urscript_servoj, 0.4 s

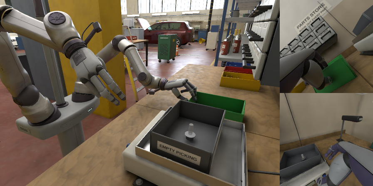R joints -9 13 105 -70 33 116, 611 -282 219, 45 36 -82, 62 -78 0, 70, tips 16 8 136, 26 94 138, 6 95 138, -11 31 88. L joints -14 52 87 18 -46 -32, 775 119 54, 76 -4 -65, -65 3 -76, 14, tips 16 -31 137, 23 -63 139, 5 -59 137, -11 -28 72. Camera 853 -633 391, -40 83 -39, 90 43 -2
servoj([-0.1615, 0.2204, 1.8285, -1.2292, 0.5736, 2.0191]) # right
rq_move(86) # right
set_thumb([0.016, 0.008, 0.136]) # right
set_index([0.026, 0.094, 0.138]) # right
set_middle([0.006, 0.095, 0.138]) # right
set_ring([-0.011, 0.031, 0.088]) # right
servoj([-0.2492, 0.9057, 1.5122, 0.3146, -0.7970, -0.5609]) # left
rq_move(221) # left
set_thumb([0.016, -0.031, 0.137]) # left
set_index([0.023, -0.063, 0.139]) # left
set_middle([0.005, -0.059, 0.137]) # left
set_ring([-0.011, -0.028, 0.072]) # left

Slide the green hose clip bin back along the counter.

servoj([-0.1612, 0.2207, 1.8275, -1.2269, 0.5731, 2.0168]) # right
set_middle([0.005, 0.094, 0.138]) # right
servoj([-0.1957, 0.9728, 1.3432, 0.2158, -0.6826, -0.5082]) # left
rq_move(254) # left
set_thumb([0.017, -0.042, 0.134]) # left
set_index([0.023, -0.054, 0.136]) # left
set_middle([0.005, -0.056, 0.136]) # left
set_ring([-0.011, -0.028, 0.071]) # left
